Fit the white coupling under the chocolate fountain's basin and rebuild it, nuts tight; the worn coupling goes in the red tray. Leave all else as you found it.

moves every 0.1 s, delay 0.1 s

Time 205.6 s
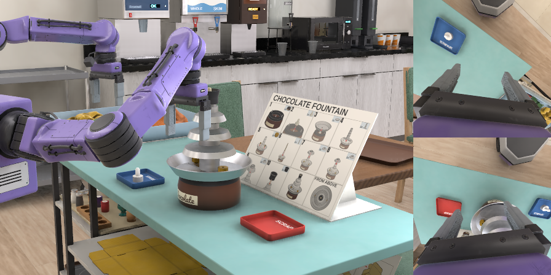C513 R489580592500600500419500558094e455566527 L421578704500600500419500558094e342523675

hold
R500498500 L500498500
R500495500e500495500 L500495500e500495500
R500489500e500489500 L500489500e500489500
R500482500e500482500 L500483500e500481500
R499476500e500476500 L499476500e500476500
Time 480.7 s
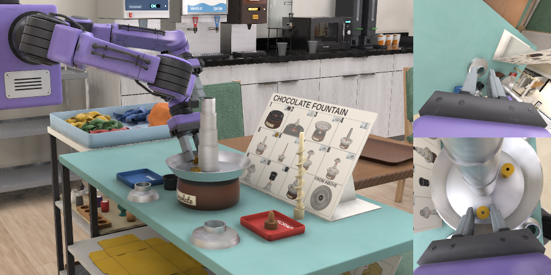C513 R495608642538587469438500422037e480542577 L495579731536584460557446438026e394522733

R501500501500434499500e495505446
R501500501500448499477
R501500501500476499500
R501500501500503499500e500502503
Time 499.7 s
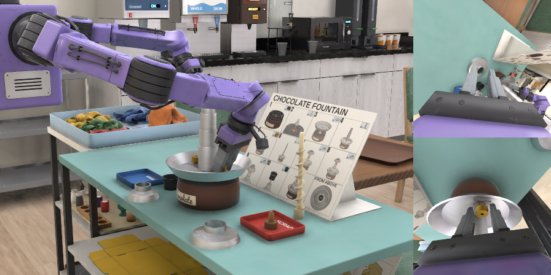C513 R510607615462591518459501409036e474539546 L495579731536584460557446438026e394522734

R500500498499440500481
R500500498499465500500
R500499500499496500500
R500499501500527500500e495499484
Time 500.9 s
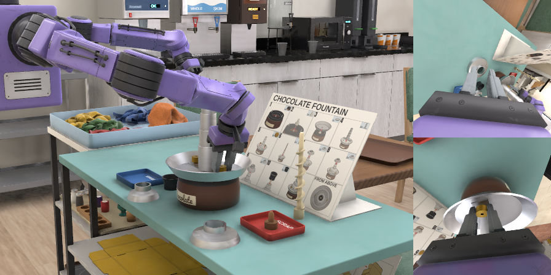C513 R511608615492591541402501479025e466533530 L495579731536584460557446438026e394522734

R501499501501559501500
R501499501501557501500e491497490
R501499500501556501500
R501499500501552501500
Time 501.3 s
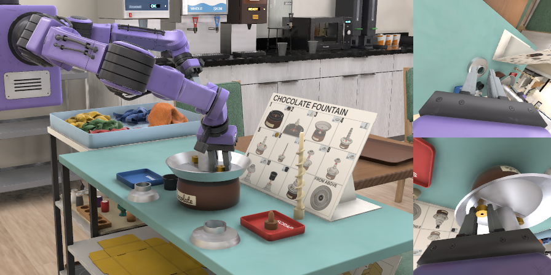C513 R512608615518591537410501543025e463530525 L495579731536584460557446438026e394522734

R500500499501547500511
R500499500501527500500
R500499501501501500500
R500499501500473500500
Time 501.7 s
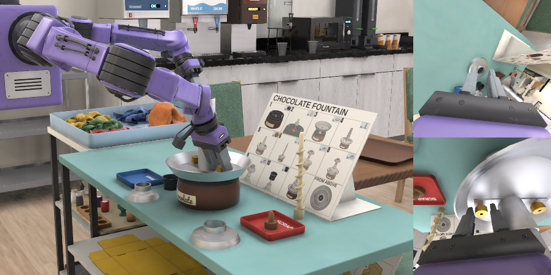C513 R512607615531591529431500572036e463531526 L495579731536584460557446438026e394522734

R499499501500453500500
R497498502500440500500
R497499502501433500500e506506508
R497499501501429500500
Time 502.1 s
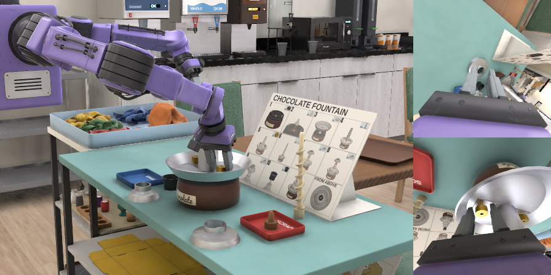C513 R511607615509591540403500522036e464530526 L495579731536584460557446438026e394522734

R497500500501427500500
R498500499501426501500e520520533
R498499499501426501500
R498499499501426501500
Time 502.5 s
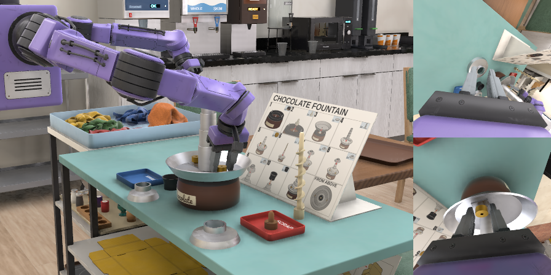C513 R511608615477591534417500444036e469536535 L495579731536584460557446438026e394522734

R499500499501427500500
R499500499500432500500e519512548
R499500499499441499500
R499500499499456499500
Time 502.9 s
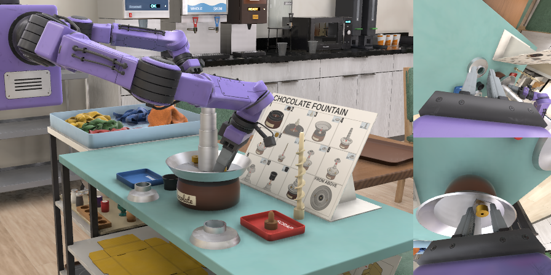C513 R510607615458590509479501402036e476540550 L495580731536584460557446438026e394522734

R499501499499474499500
R500500499
hold
hold
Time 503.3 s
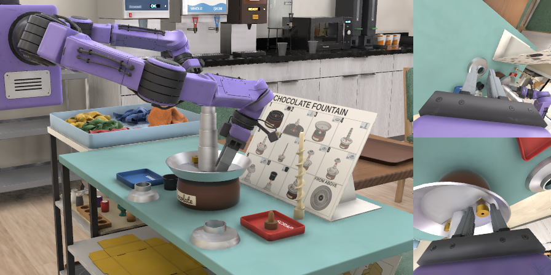C513 R510608614458591499502500400036e477540554 L495579731536584460557446438026e394522734

hold
R500500500500512500481
R500500501500525500500
R500500500500543500500e490497471
R500499502500556500500
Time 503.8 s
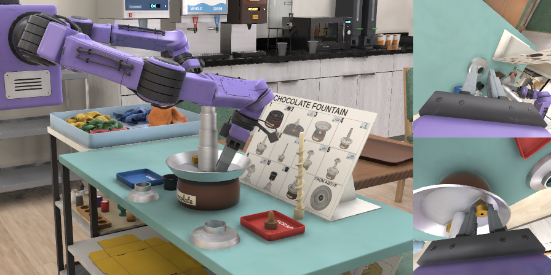C513 R510608614459591506487500401026e476540550 L495579731536584460557446438026e394522734

R501499502500565500500
R501499502500568501500
R501499501500569501500e477485456
R501499501500567501500
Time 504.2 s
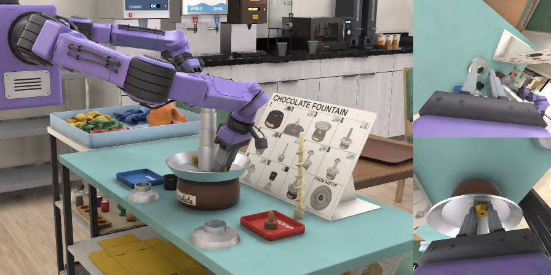C513 R510608615473591531425501434025e470536536 L494579731536584460557446438026e394522734

R501499501501564501500
R501499500501560501500
R501499500501557501500
R501499500501555501500
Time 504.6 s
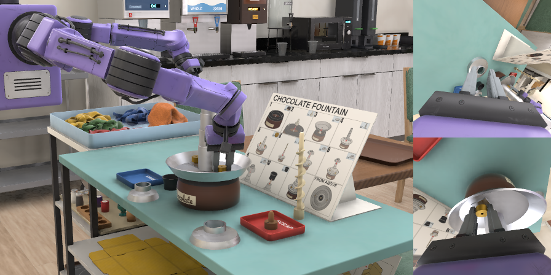C513 R511608615501591542400501499025e464531527 L495579731536584460557446438026e394522734

R501499499501553501500
R501499499501552501500e497502497
R500500498501547501500
R500500499501539501511
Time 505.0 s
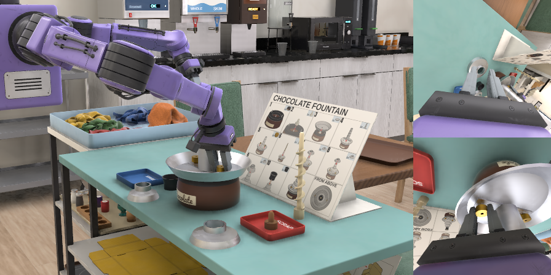C513 R512608615524591534417501556025e463530525 L495580731536584460557446438026e394522734

R499499499501514501500
R499498501501487500500
R500498501500462500500
R499499503500446500500
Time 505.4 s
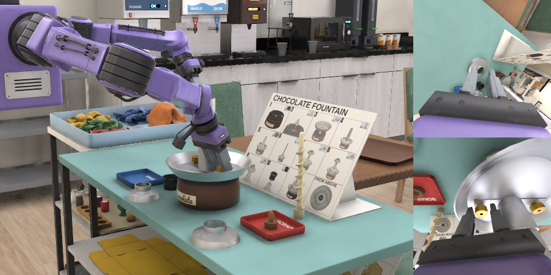C513 R511607615528591531425500566036e463530525 L495579731536584460557446438026e394522734

R497499502500437500500
R497499501501431500500e509508512
R497499500501427500500
R497500499501424500500
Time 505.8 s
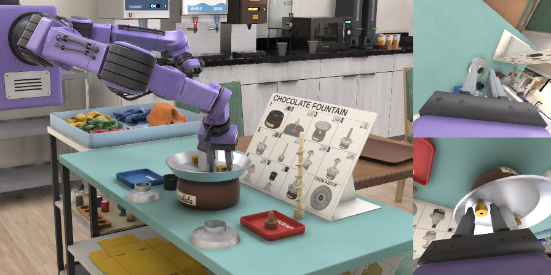C513 R511607615501591541400500503036e465532528 L495579731536584460557446438026e394522734

R498500500501423500500e523520539
R499500499501423500500
R498500499501423501500
R499500498500423501500e521515553
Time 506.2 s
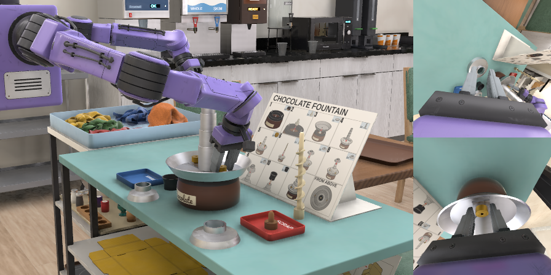C513 R510608615470591529432500427036e473537541 L495579731536584460557446438026e394522734

R499500498500430500500
R499500498499440499481
R500500499499465499500
R500500500499496499500
